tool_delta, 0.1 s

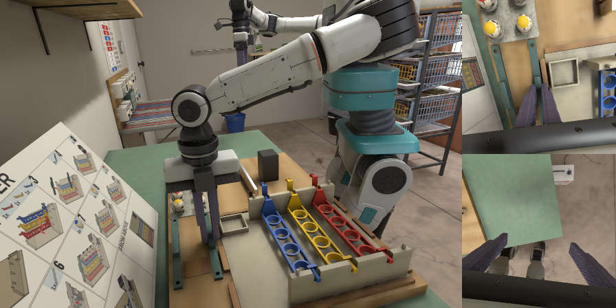R 39 150 1087, 0 100 0, 13 0 99, 128. L -68 355 434, 0 100 0, 98 0 21, 11. Base. Camera 396, -3 39 92, 100 7 0

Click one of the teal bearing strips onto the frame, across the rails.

R500500500 L499500490500500500489 B500500500
